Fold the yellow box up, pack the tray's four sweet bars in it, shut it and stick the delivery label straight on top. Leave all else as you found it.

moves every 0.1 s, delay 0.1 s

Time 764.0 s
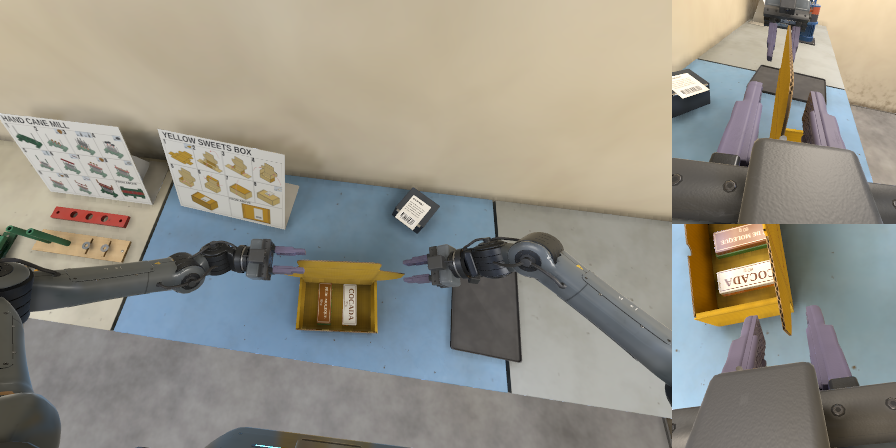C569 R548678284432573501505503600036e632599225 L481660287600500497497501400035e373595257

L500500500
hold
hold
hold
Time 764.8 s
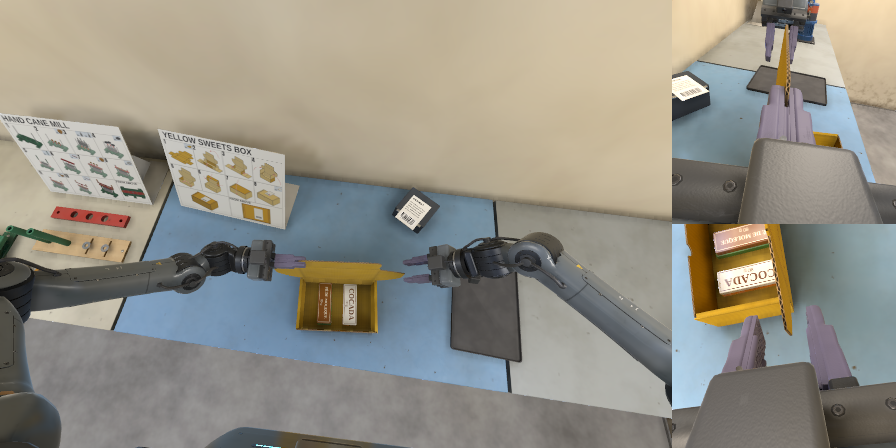C569 R548678284432573501505503600036e632599225 L482660286600500496496503400002e374595257

L499504482526499499500e499498500
L499507481532500499500e500501499
L499509483536500499500e499504496
L499512485538500498500
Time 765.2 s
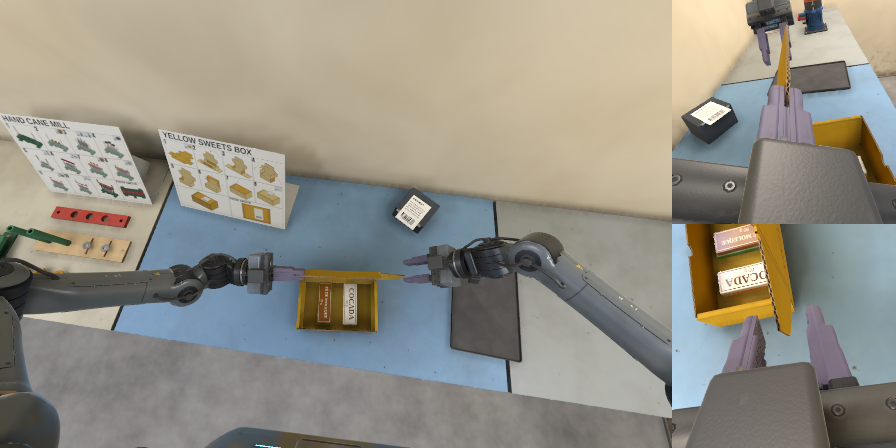C569 R548678284432573501505503600036e632599225 L481662278600500497497545411002e373594257

L499514486540500498500e502510496
L499517488541500498500
L499519490541500498500
L500519493540500499500e507513499
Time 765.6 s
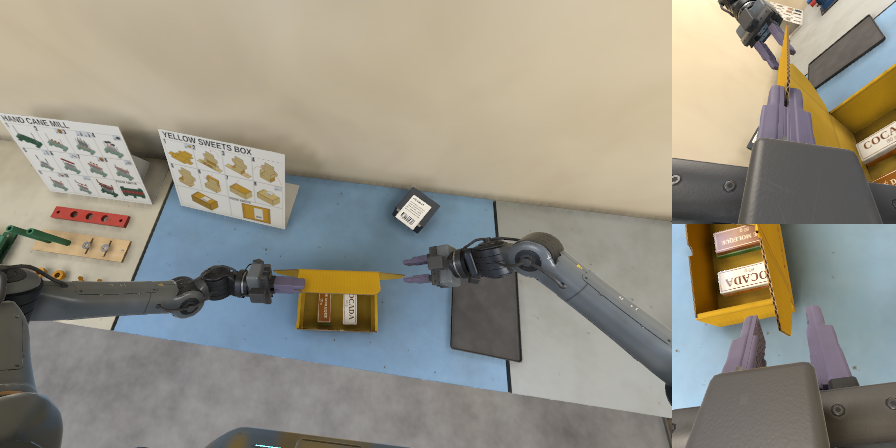C569 R548678284432573501505503600036e632599225 L481667272600500497499588452002e374597256

L500520495539500499500
L500520498538500499500
L500519501536500499500e509513500
L500517503533500499500
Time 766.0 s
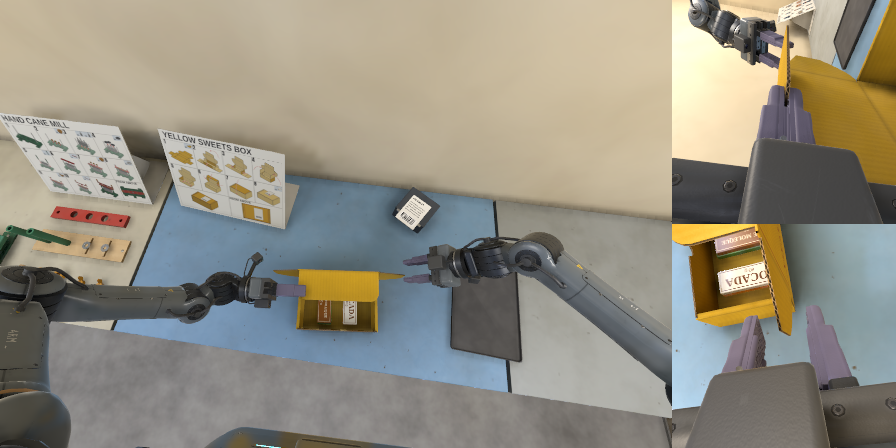C569 R548678284432573501505503600036e632599225 L481675271600500497500600509002e378603256

L500514503529500499500
L500511503522500499500
L500507503513500500500
L500500501499500500500
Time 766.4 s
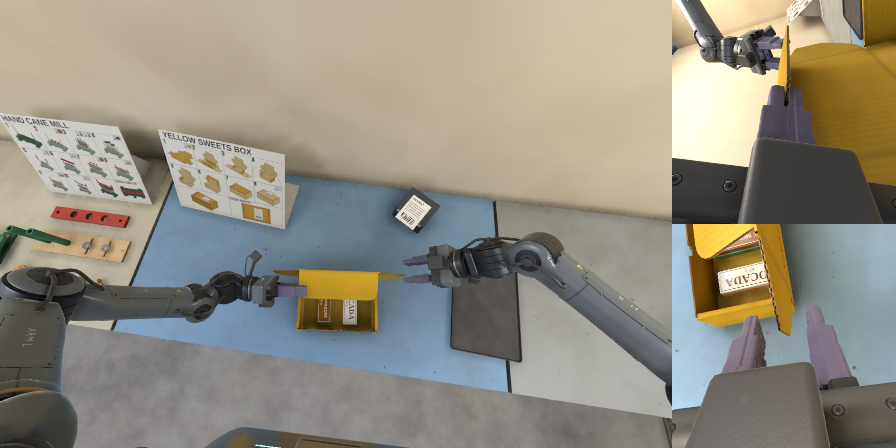C569 R548678284432573501505503600036e632599225 L481680272600500497501589546002e381607257

L500492500481500501500
L500485499468500501500
L499482498461500501500
L499481499459500501500
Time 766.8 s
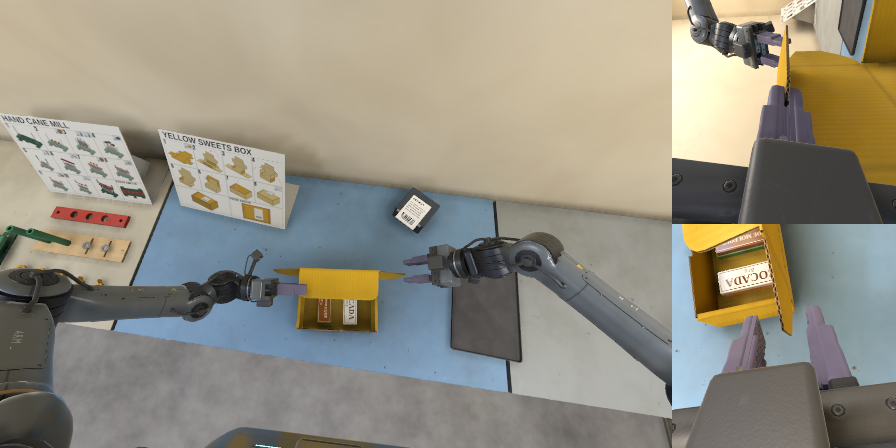C569 R548678284432573501505503600036e632599225 L481676272600501497500599515002e379605256

L500481502460500501500
L500484503466500501500e492491496
L500489503476500500500e496494499
L500494503486500500534
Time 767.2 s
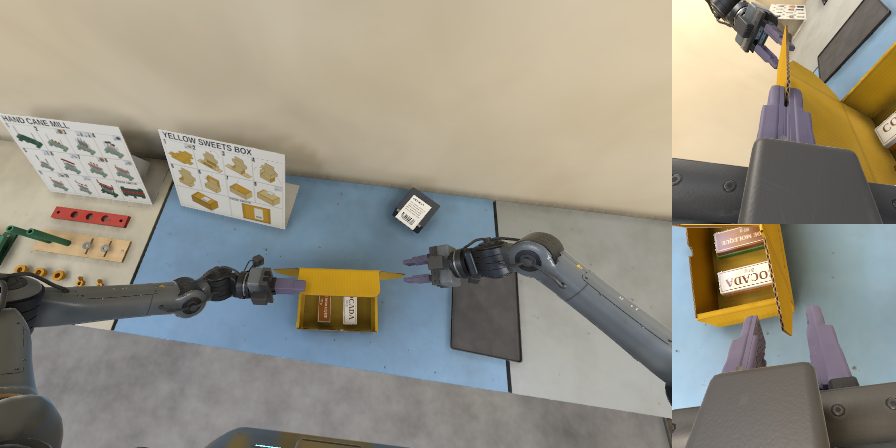C569 R548678284432573501505503600036e632599225 L481669272600501497498594465002e373600253

L500498501494500500500
hold
hold
hold
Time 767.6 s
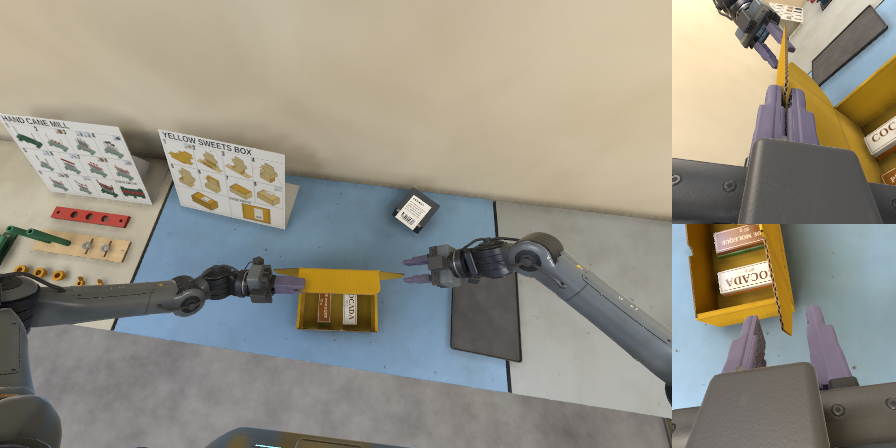C569 R548678284432573501505503600036e632599225 L481668273600501497498588453013e373599253

hold
hold
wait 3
L481498503497500500500
L463497506494499501500
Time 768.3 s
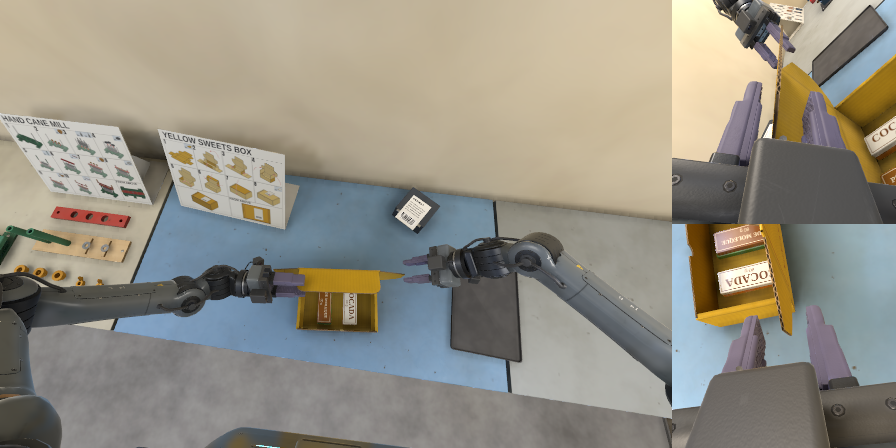C569 R548678284432573501505503600036e632599225 L481668273600500497498588453036e373599253

L463500509490497505500
L476502510486495509500
L486504510483493512500
L489505509481492515500
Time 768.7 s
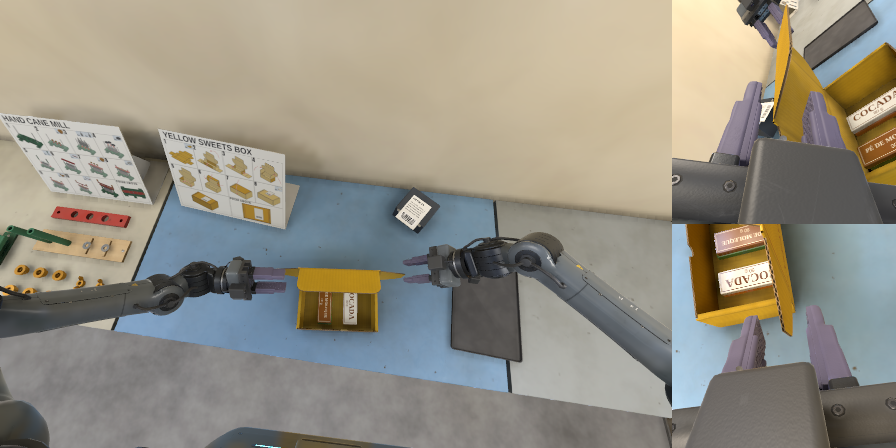C569 R548678284432573501505503600036e632599225 L468667276600507501495580440036e366592247

L490506509480492517500
L490506510480492517500
L490506509481491517500
L489505509481491517500
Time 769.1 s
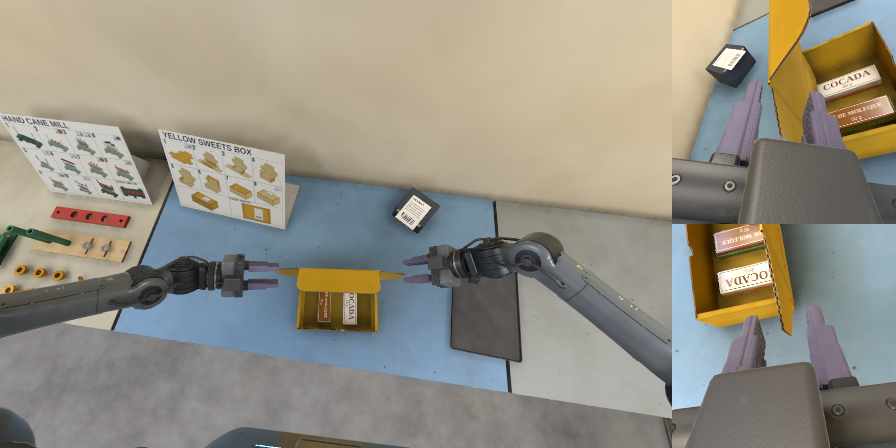C569 R548678284432573501505503600036e632599225 L463670280594532507487556418036e361584244

L489505509480492516500
L489505509480492516500
L489506507480491517500e502490509
L491506506481492516500
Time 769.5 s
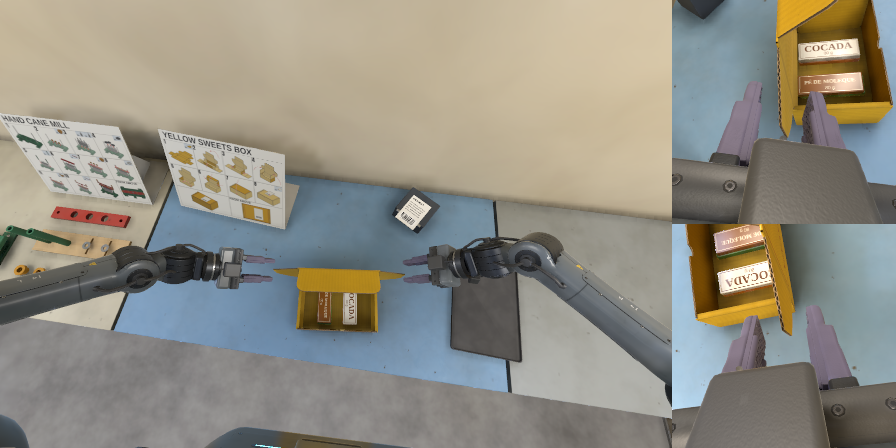C569 R548678284432573501505503600036e632599225 L458672284582556506489525404036e360579243

L498510506485494513500
L504515505489495510500
L505511502
hold
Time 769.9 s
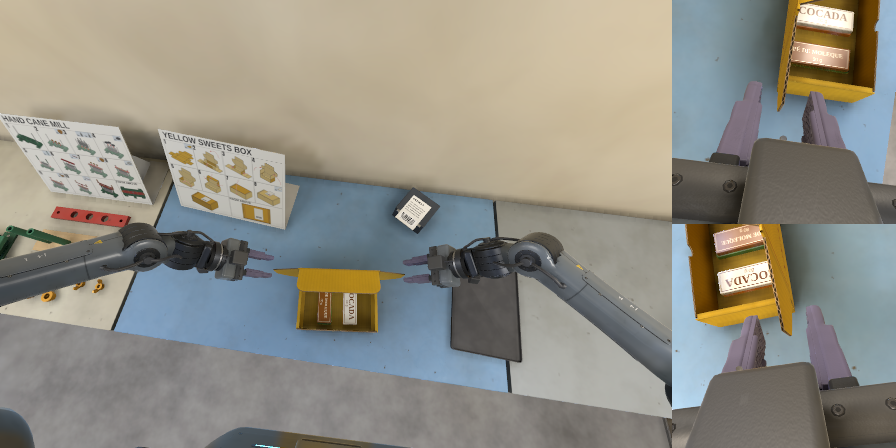C569 R548678284432573501505503600036e632599225 L456676286570571499496502400036e363578250

L499500500500500501500
L500500500
hold
hold
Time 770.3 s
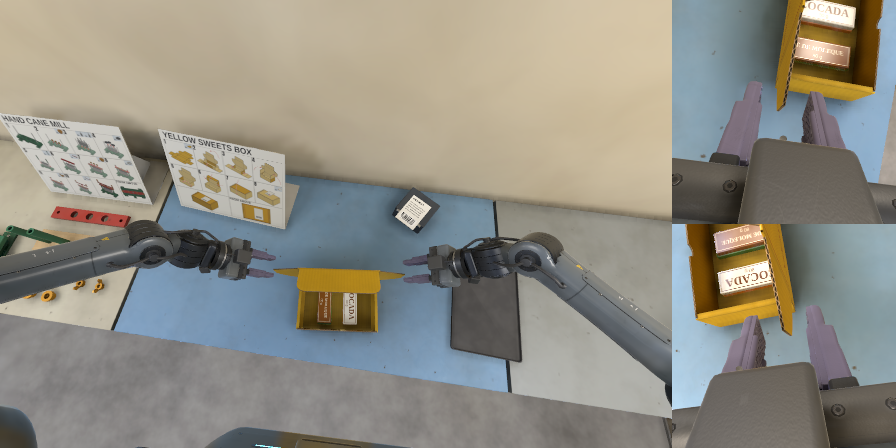C569 R548678284432573501505503600036e632599225 L457678287568573498497499400036e364578251

hold
R496505500501500500500 L504505499
R491509499502500500500 L509510499
R489511499502500500500 L511511498501500500500
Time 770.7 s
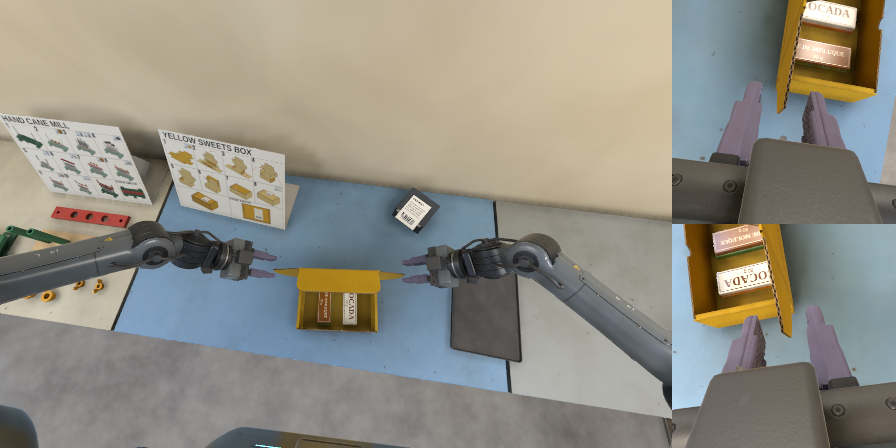C569 R547680284432573501505502600036e631600225 L458680287568573498497500400036e364579252

R490511499502499500500 L510510498
R490511499502499500500 L510511499501500500500
R490510499502500500464 L509511499501500500464
R494506499 L506506499
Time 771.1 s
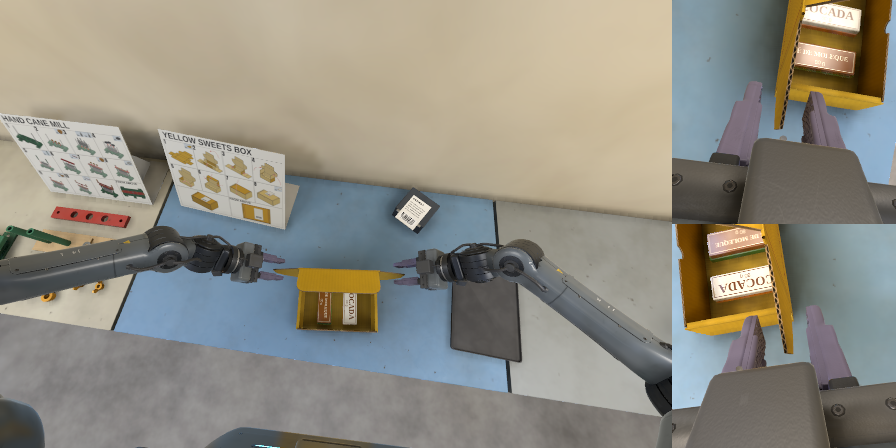C569 R542684284432573503504499600036e629603225 L463684286568573499497501400036e367583255

R499502500501500500500
hold
hold
hold
